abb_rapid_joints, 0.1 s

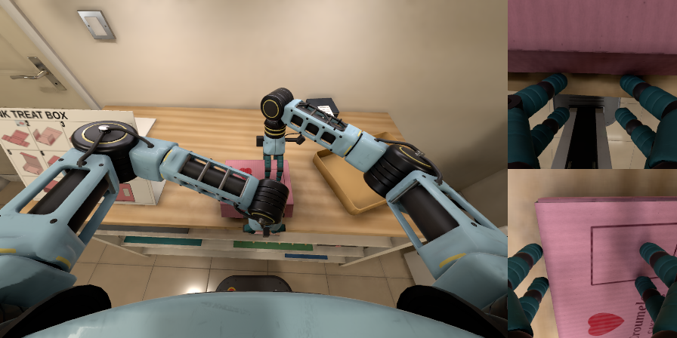R joints 68 17 -70 76 75 -103 -125, 482 -61 66, -20 0 -98, -98 -1 20, 87, tips 19 -53 131, 19 51 131, -19 52 131, -19 -53 131. L joints 81 11 -105 118 -112 82 21, 300 -28 26, 12 0 -99, 1 -100 0, 47, tips 18 33 131, 19 -31 132, -19 -31 131, -19 31 131. Torso joints 727. Base. Head 0 54. Camera 127 -1 556, 58 0 -82, 0 -100 0
T_ROB_R: MoveAbsJ [67.7,16.8,-70.4,75.8,75.3,-103.0,-125.0], vmax, fine, tool0;
T_ROB_R: g_MoveTo 87.2;
T_ROB_R: Set_thumb [18.6,-52.6,130.9];
T_ROB_R: Set_index [18.6,50.8,131.1];
T_ROB_R: Set_middle [-18.6,51.5,131.2];
T_ROB_R: Set_ring [-18.6,-52.8,131.1];
T_ROB_L: MoveAbsJ [81.3,11.3,-104.5,117.7,-112.3,82.4,20.8], vmax, fine, tool0;
T_ROB_L: g_MoveTo 46.9;
T_ROB_L: Set_thumb [18.4,32.6,131.3];
T_ROB_L: Set_index [18.6,-30.5,131.7];
T_ROB_L: Set_middle [-18.6,-31.0,131.3];
T_ROB_L: Set_ring [-18.6,31.2,131.1];
Set_torso [726.7];
Set_base [0.0,0.0,0.0];
Set_head [0.1,54.4];

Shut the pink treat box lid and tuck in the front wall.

T_ROB_R: MoveAbsJ [71.3,19.3,-69.5,79.5,77.7,-105.2,-123.6], vmax, fine, tool0;
T_ROB_R: g_MoveTo 81.5;
T_ROB_R: Set_thumb [18.6,-48.6,130.9];
T_ROB_R: Set_index [18.6,47.8,131.1];
T_ROB_R: Set_middle [-18.6,47.5,131.2];
T_ROB_R: Set_ring [-18.6,-47.8,131.1];
T_ROB_L: MoveAbsJ [84.7,16.5,-101.2,126.6,-108.5,85.8,22.8], vmax, fine, tool0;
T_ROB_L: g_MoveTo 47.7;
T_ROB_L: Set_thumb [18.7,32.1,131.4];
T_ROB_L: Set_index [18.6,-31.7,131.5];
T_ROB_L: Set_middle [-18.6,-31.7,131.6];
T_ROB_L: Set_ring [-18.6,31.4,131.2];
Set_base [0.2,-0.1,0.0];
